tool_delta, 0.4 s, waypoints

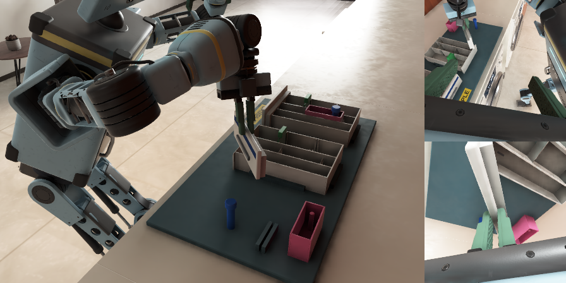R 61 439 735, 5 95 -31, 98 1 20, 9. L -20 251 1128, -14 54 -83, -93 21 29, 110. Base. Camera 593, -2 54 84, 100 3 0

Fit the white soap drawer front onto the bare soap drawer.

R568519478519500558491 L500500500500500500500 B499500500
